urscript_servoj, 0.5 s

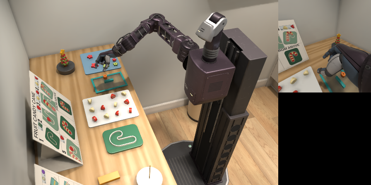R joints 98 84 -96 128 45 -62 120, 498 -305 1038, 51 41 -76, 63 -77 0, 23, tips 12 15 104, 14 64 107, 5 37 62, -8 35 54, -18 32 49. Torso joints 645. Base. Camera 619 842 1968, -20 -69 -70, -96 28 0
servoj([1.7087, 1.4660, -1.6812, 2.2275, 0.7860, -1.0841, 2.1012])
rq_move(182)
set_thumb([0.012, 0.015, 0.104])
set_index([0.014, 0.064, 0.107])
set_middle([0.005, 0.037, 0.062])
set_ring([-0.008, 0.035, 0.054])
set_little([-0.018, 0.032, 0.049])
set_torso([0.645])
set_base([0.000, 0.000, 0.0000])

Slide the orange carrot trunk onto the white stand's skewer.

servoj([1.5487, 1.7231, -1.7908, 2.1604, 0.6064, -0.7661, 2.1004])
rq_move(178)
set_thumb([0.013, 0.014, 0.104])
set_index([0.013, 0.065, 0.106])
set_ring([-0.008, 0.034, 0.055])
set_little([-0.017, 0.032, 0.049])
set_base([0.000, 0.000, -0.0001])
